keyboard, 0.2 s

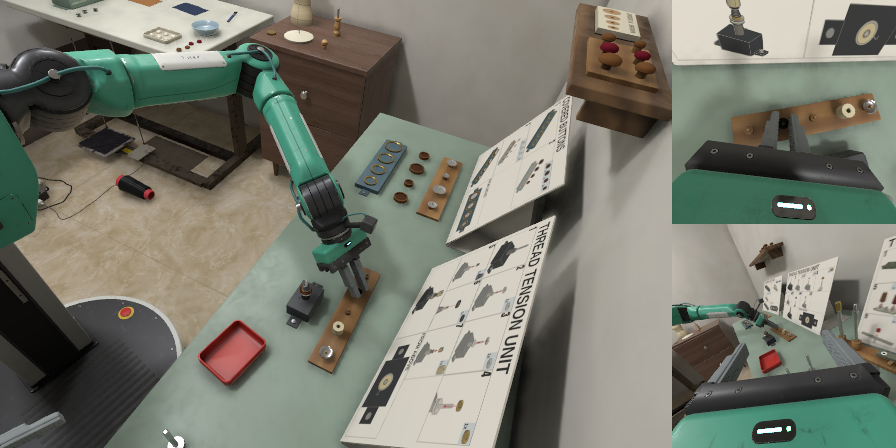R -241 488 85, 81 7 58, 56 17 -81, 110. L 100 664 456, 43 79 -44, -71 -1 -71, 15. Camera 695, 6 72 69, 100 -8 0

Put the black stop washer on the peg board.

L> z17
